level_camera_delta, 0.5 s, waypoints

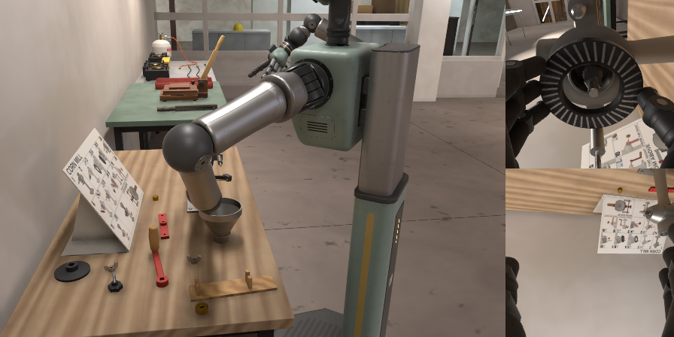R 29 297 1816, -68 66 -32, 43 1 -90, 126, tips 0 -75 145, 23 74 147, 0 74 147, -23 74 147. L -170 495 1339, -13 0 99, -18 98 -2, 85, tips 0 53 145, 23 -45 146, 0 -50 146, -23 -44 146. Base. Camera 696, 0 36 93, 100 -1 0

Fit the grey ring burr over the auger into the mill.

R500500500 L498501516501498500485t500475498i500514499m500513500r500512499 B500500500
